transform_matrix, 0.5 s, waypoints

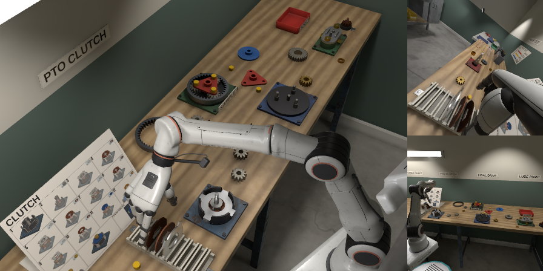R 484 444 140, -2 1 -100, -33 94 2, 97, tips 21 -15 175, 21 143 178, 9 62 107, -14 57 94, -31 55 84. Base. Camera -159 778 1275, 53 -42 -73, -62 -78 0
matrix: -0.945 -0.328 -0.021 0.484 -0.328 0.945 0.012 0.444 0.016 0.018 -1.000 0.140; gripper: 0.097; thumb: 0.021 -0.015 0.175; index: 0.021 0.143 0.178; middle: 0.009 0.062 0.107; ring: -0.014 0.057 0.094; little: -0.031 0.055 0.084
base: 0.000 0.000 0.000

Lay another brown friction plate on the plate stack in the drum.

matrix: -0.937 -0.337 -0.098 0.498 -0.328 0.940 -0.097 0.447 0.125 -0.059 -0.990 0.069; gripper: 0.079; thumb: 0.022 -0.003 0.177; index: 0.021 0.138 0.178; middle: 0.009 0.062 0.106; little: -0.030 0.055 0.084
